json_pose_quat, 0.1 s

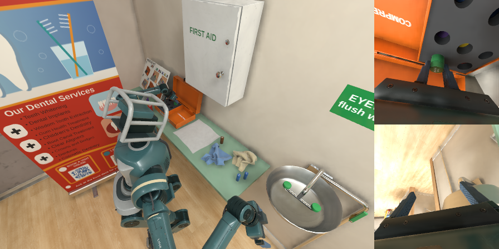R 430 -450 180, 54 -20 -82, 35 94 0, 110. L 334 614 72, 44 27 -86, -49 87 2, 30. Base. Camera 117 -575 935, 18 70 -69, 96 -28 -4
{"right": {"position": [0.430, -0.450, 0.180], "rotation": [0.296, 0.169, 0.939, -0.051], "gripper": 0.110}, "left": {"position": [0.334, 0.614, 0.072], "rotation": [0.255, -0.244, 0.933, 0.076], "gripper": 0.030}, "base": [0.000, 0.000, 0.000]}

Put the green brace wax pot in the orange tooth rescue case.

{"left": {"position": [0.334, 0.614, 0.067], "rotation": [0.253, -0.244, 0.933, 0.075], "gripper": 0.026}}
